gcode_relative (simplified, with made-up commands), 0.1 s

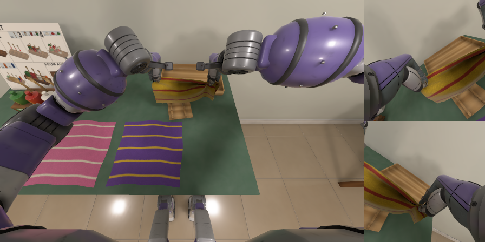R 515 -114 189, 13 0 -99, 99 -3 13, 0, tips 15 30 124, 20 45 124, 3 43 123, -13 47 122. L 516 93 191, 13 0 -99, -99 3 -13, 0, tips 13 -44 122, 17 -51 125, 3 -44 123, -12 -47 121. Base. Head 0 60. Camera 134 0 521, 50 0 -87, 0 -100 0

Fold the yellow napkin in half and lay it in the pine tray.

T1 G91 G1 X10.7 Y-2.6 Z1.3 A0.0 B-0.9 C-0.3 S0.0
T2 G91 G1 X11.0 Y-2.2 Z1.0 A0.0 B-0.9 C0.0 S0.0
